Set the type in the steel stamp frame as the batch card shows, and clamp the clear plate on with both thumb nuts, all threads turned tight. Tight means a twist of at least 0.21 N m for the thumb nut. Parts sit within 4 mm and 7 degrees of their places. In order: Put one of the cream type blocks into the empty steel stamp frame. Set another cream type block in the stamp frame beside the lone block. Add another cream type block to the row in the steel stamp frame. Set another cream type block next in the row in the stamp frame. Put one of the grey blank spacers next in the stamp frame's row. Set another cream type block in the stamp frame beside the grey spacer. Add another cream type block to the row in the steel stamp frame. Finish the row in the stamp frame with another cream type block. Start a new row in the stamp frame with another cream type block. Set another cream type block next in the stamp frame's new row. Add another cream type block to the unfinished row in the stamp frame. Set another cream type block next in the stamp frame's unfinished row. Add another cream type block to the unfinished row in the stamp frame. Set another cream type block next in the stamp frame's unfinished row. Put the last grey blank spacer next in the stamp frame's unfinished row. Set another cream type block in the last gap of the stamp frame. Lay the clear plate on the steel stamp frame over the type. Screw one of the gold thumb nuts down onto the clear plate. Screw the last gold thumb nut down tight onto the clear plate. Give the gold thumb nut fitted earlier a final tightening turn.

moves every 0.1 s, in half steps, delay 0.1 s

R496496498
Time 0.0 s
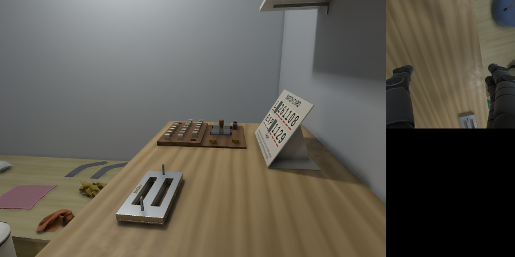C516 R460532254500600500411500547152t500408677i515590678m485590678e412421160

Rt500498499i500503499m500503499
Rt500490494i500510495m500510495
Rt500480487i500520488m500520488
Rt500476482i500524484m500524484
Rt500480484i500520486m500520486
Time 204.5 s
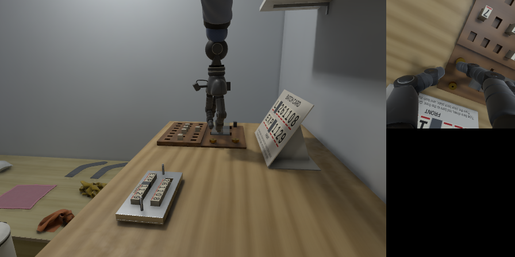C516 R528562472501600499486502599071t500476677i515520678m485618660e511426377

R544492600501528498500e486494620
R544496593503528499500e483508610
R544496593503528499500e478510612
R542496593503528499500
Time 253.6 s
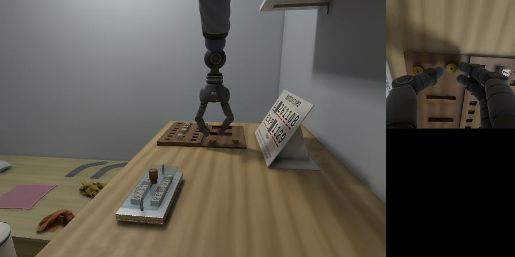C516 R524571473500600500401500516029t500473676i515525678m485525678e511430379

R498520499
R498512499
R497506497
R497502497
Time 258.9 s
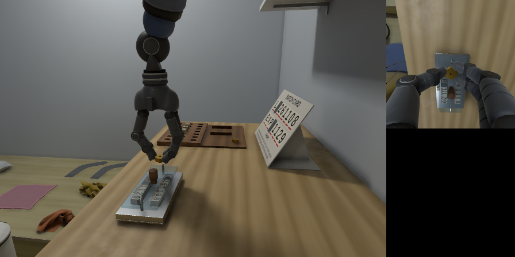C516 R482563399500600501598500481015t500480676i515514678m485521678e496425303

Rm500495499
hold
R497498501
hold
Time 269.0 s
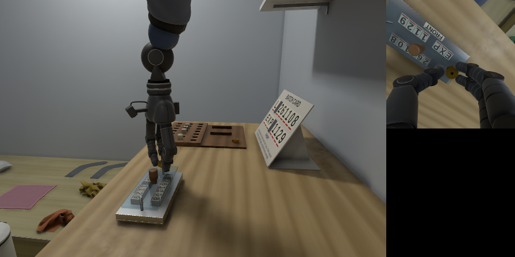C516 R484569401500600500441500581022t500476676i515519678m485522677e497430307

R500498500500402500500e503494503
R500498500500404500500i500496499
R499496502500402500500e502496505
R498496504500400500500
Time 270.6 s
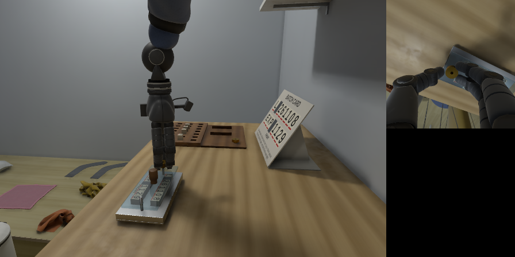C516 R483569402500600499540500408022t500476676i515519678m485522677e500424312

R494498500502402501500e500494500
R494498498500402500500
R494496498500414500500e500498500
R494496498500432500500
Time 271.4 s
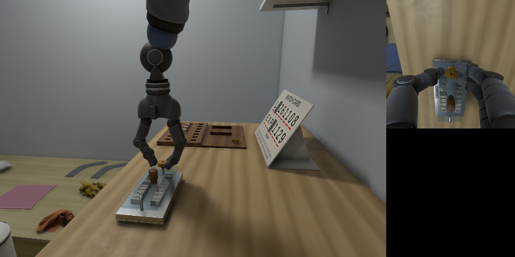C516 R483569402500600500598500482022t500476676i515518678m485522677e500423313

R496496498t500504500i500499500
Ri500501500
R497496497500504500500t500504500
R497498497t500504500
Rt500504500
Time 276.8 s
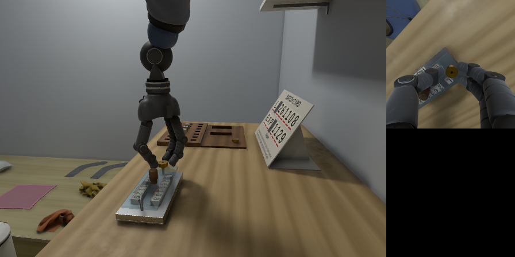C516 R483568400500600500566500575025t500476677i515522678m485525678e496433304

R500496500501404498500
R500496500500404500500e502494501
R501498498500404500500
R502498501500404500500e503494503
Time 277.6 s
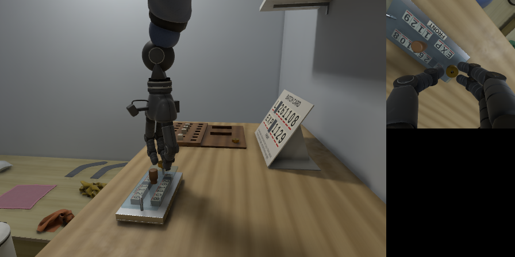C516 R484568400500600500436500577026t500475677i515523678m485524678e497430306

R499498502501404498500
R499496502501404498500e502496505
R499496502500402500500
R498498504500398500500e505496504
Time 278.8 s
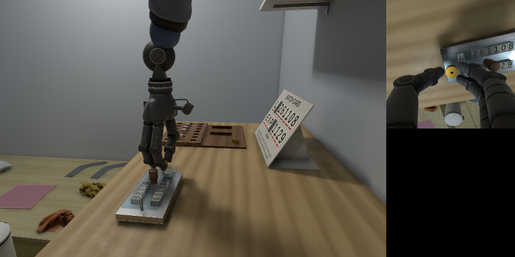C516 R484568402499600500475500403026t500475677i515523678m485524678e499425310

R494496500501398498500
R494498498500400500500e502498501
R494498498500402500500
R496498498502404501500
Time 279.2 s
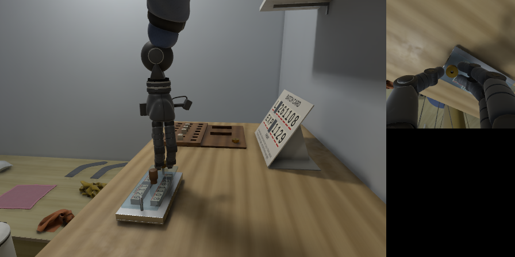C516 R483568402500600500546500411026t500475677i515523678m485524678e500424311

R496498498502404501500
R497500497500406500500e500498500
R497500497500420500500
R496500498500438500500
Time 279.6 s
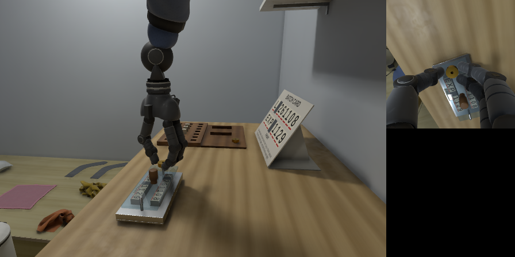C516 R483568402500600500592500461026t500475677i515523678m485524678e500423312

R497500497500464500500
hold
R498496499
hold
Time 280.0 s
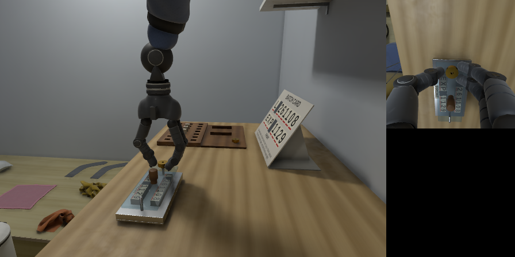C516 R483569401499600500598501482026t500475677i515523678m485524678e500422313

Rt500504500i500496500m500497500
R498496499t500505500i500495500m500495500
R498496499501502498500t500505500i500495500
R497496501t500501500i500499500m500495500
R497496501500502500500t500503499i500497499m500498499
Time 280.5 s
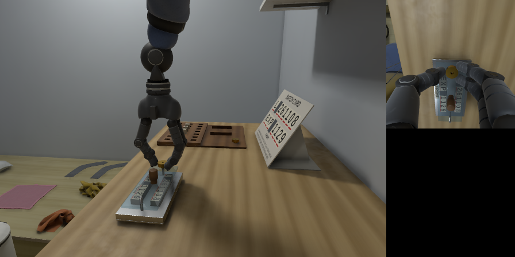C516 R483569401500600500598500481020t500478677i515520679m485521678e500422312

R498496499500502500500t500507497i500495498m500495498
R498496499500504500500t500509496i500493497m500494497
R497496501500516500500t500507497i500495498m500495498e498508495
R497496501500530500500t500507497i500494498m500495498
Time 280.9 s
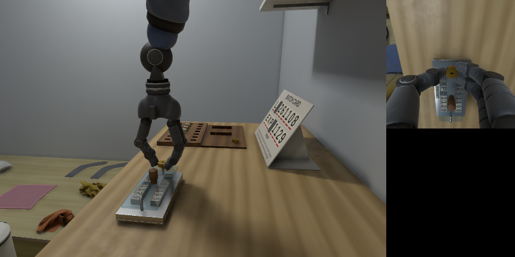C516 R483569401500600500598500478018t500480676i515519678m485520678e500423312

R497496501500558500500t500507498m500494498
R498496499500584500500t500507498m500493498e500502496
R500496500500596500500t500507498m500492498
R500496500500598500500t500508497i500494498m500491497e496508494
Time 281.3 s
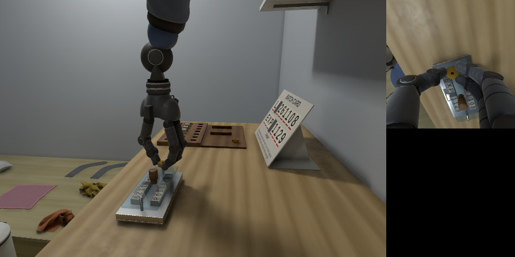C516 R483569402500600500577500436016t500481676i515518678m485520678e500423312

R500496500500598500500
R500496500500600500500e497510492
R500496500500600500500
R498496499500598500500e495508496
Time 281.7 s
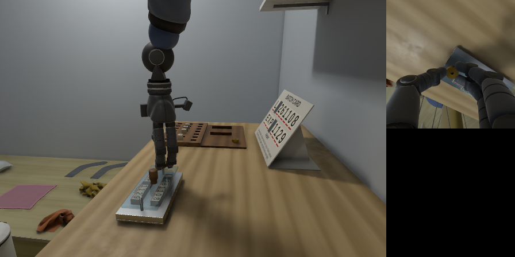C516 R484569402500600500515501401015t500481676i515518678m485520678e499425311

R498496499500598500500
R498496499500598500500e496508494
R498496499500598500500
R498496499500600500500e497506497
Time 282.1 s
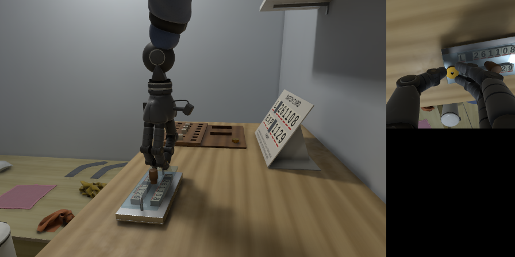C516 R484569402500600501447501415015t500481676i515518678m485520678e499426309

R499496497500598500500e494512493
R499496497500598500500
R499496497499598502500e497508492
R496496498499600502500
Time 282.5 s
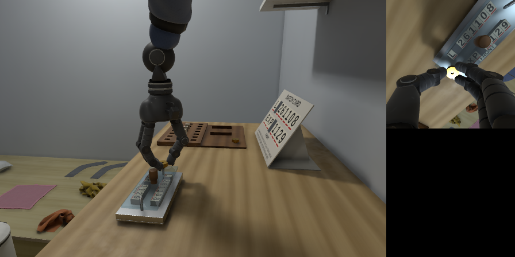C516 R484569401500600501404500472015t500481676i515518678m485519678e498427308

R496496498500598500500e496508494
R496496498500598500500e495510491
R496496498500598500500
R496496498500600500500e496510494
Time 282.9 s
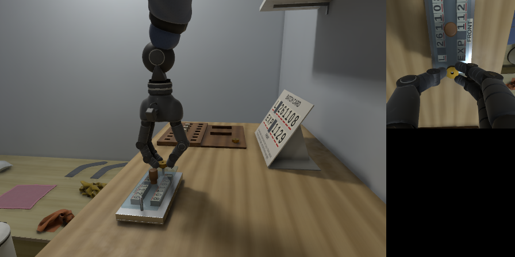C516 R484569401500600501409500542015t500481676i515518678m485519677e497429307

R496496498500598500500
R496496500500598500500e497510492
R496496500500598500500
R496496500500598500500e497510492
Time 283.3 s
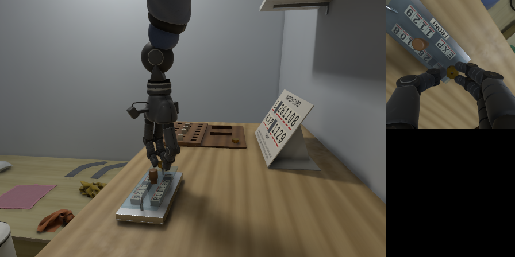C516 R484569400500600500459500591015t500481676i515518678m485519677e497431306

R496496500500600500500
R496496500500600500500e496514494
R496496500500598500500
R497496501500598500500e496514494
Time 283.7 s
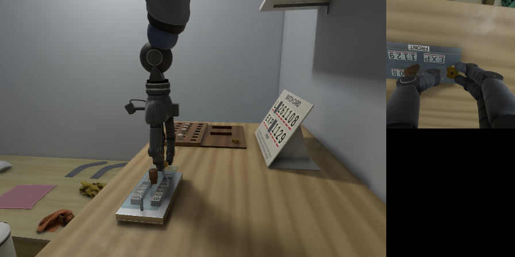C516 R483569400501600500530500595015t500481676i515518678m485519677e496433305

R497496501500598500500
R497496501500598500500e497510492
R497496501500592500500
R497496501500574500500e497510497
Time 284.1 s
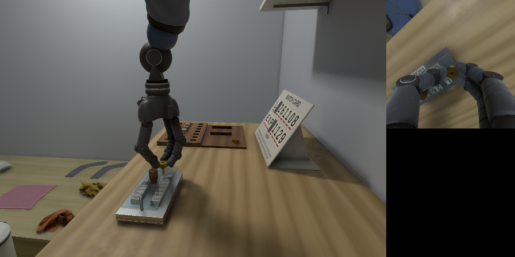C516 R483569401500600500585500553015t500481676i515518678m485519677e496434305

R497496501500548500500
R498496499500524500500
hold
hold
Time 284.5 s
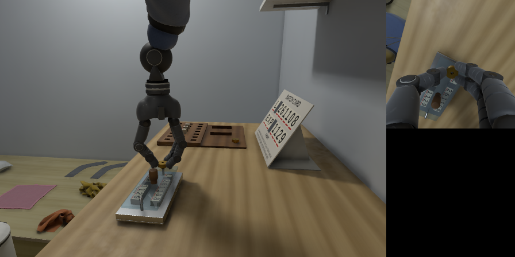C516 R483569401500600500597500525015t500481676i515518678m485519677e496435305

R498496499500498500500t500507497i500496498m500494498
R498496499500496500500t500503499i500498499m500498499
R496496498500482500500t500499500i500501500m500501500
R497494497501466498500t500498500i500502500m500502500
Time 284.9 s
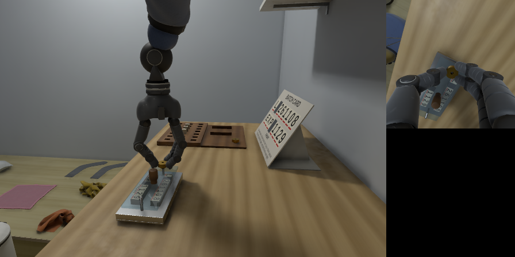C516 R483569401500600500596500527016t500480676i515518677m485519678e496435305

R499494497501438498500t500497500i500503500m500503500e497500492
R499494497500416500500t500497500
R499494497500404500500m500502500e499496497
R499496497500402500500m500501500
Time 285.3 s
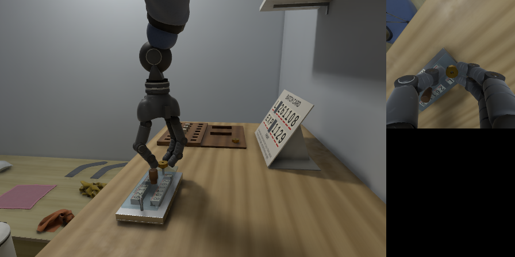C516 R483568401500600500572500569023t500477676i515521678m485522678e496434304

R501496498500402500500i500501500e501492498
R503496499500404500500t500499500i500502500
R501498498500404500500e501494498
R501498498500402500500
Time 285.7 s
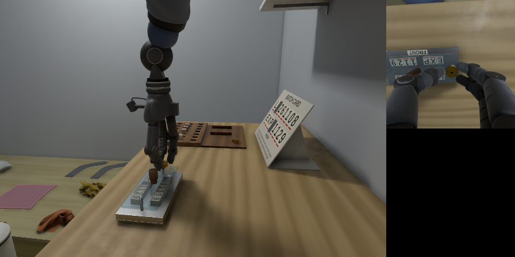C516 R484568400500600500509500600024t500476676i515522678m485523678e496432305

R500496500500402500500t500499500m500501500e502494501
R500496500500404500500
R499498502501404498500e502494505
R499498502501404498500
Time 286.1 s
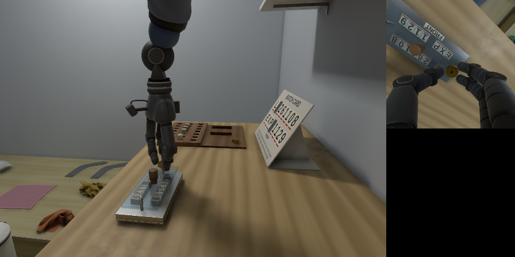C516 R484568400500600500442500581026t500475676i515523678m485524678e497430306

R499496502500404500500e502496501
R499496502500402500500
R498498504500402500500e505494504
R497498501500402500500
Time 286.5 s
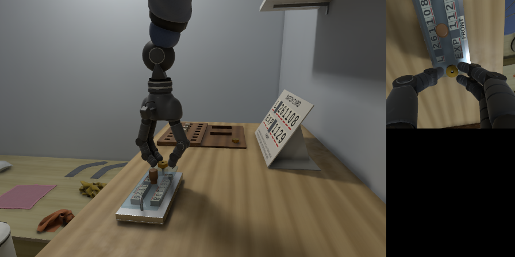C516 R484568401500600500403500524026t500475676i515523678m485524678e498428307

R497496501500404500500e503494503
R497496501500402500500
R497498503501400498500e503496503
R497498503501398498500
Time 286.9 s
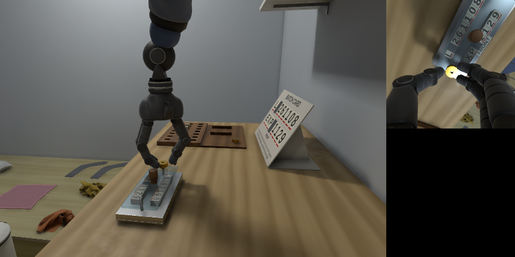C516 R484568402500600500411500454026t500475676i515523678m485524678e498427309

R495498502502398501500e500496504
R496496500500398500500
R496496498500400500500e502496501
R494498498500400500500
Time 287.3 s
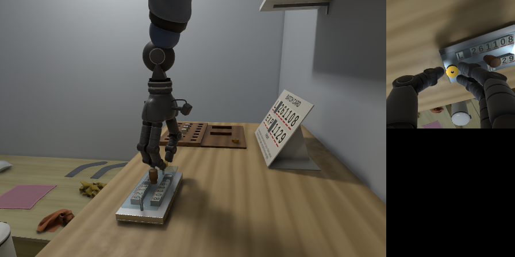C516 R484568402500600500466500406026t500475676i515523678m485524678e499425310

R496498500501400498500e503494503
R494496500501398498500
R494498498500400500500e502496501
R494498498500402500500
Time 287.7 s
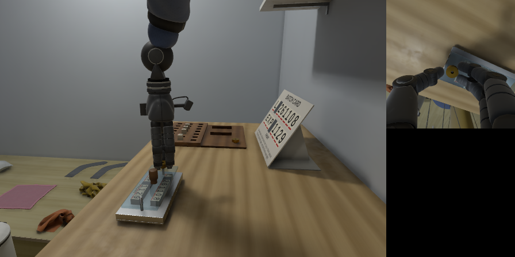C516 R483568402500600500538500407026t500475676i515523678m485524678e500424311

R496500498500404500500e501498503
R496500498500402500500
R497500497500412500500
R497498497500430500500e499498497
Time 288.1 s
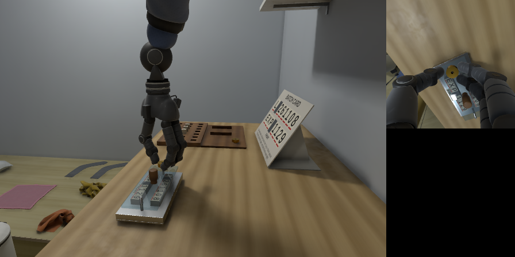C516 R483568402500600500589500454026t500475676i515523678m485524678e500423313

R497498497500452500500
R498498499502476501500
hold
R498496499500500500500
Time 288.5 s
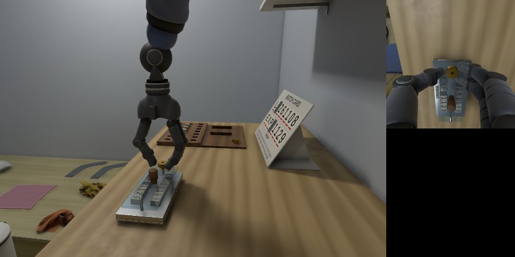C516 R483569401500600500598500482026t500475676i515523678m485524678e500423312

hold
hold
Rt500504500i500496500m500496500
R498498499500502500500
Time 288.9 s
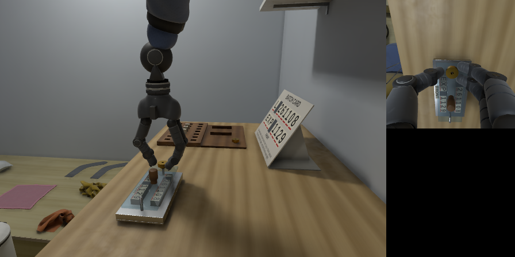C516 R483569402500600500598500482025t500475676i515523678m485524678e500423312

Rt500504500m500496500
R496496498500504500500t500504500i500496500m500501500
R496496498t500499500i500499500
R498498499500504500500t500503499i500498499m500497499
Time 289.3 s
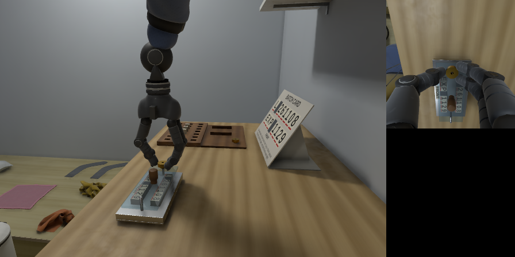C516 R483569402500600500598500480020t500479677i515520678m485523678e500423312

R498498499500516500500t500506498i500495498m500493498
R498496499500532500500t500505499i500497499m500495499
R498496499500560500500t500503499e500504496
R498498499500586500500t500504498i500497499m500496499
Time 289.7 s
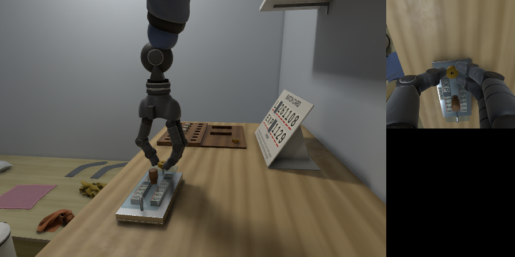C516 R483569402500600500590501456017t500480676i515519677m485521678e500423312

R499498502500598500500t500505498i500497499m500495499e497508497
R499496502498598499500t500506498i500496499
R500496500498598499500i500495498m500494498e500510496
R500498500500598500500t500507497
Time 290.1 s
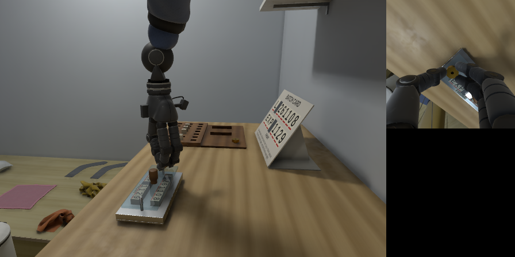C516 R483569402500600500540500408016t500481676i515518677m485520678e500424312

R500496500500600500500t500508497i500494498m500493498e497508492
R500496500500600500500
R500496500500598500500e498504495
R499496497500598500500e495508491
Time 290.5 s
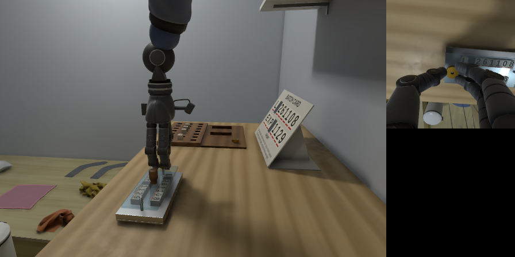C516 R484569402499600500469500405015t500481676i515518677m485519678e499425310

R499496497500598500500
R499496497500600500500e495508491
R499496497500598500500
R499496497500600500500e496506494
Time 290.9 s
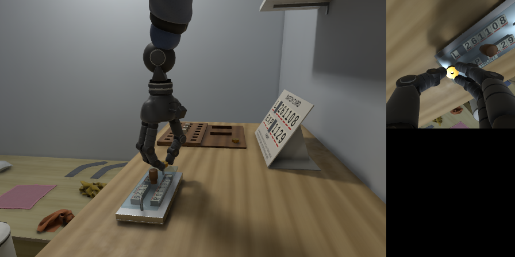C516 R484569402500600501414500449015t500481676i515518677m485519678e498427309

R499496497498600499500e498510495
R497496497498598499500
R496498498500598500500e497508492
R496498498500598500500
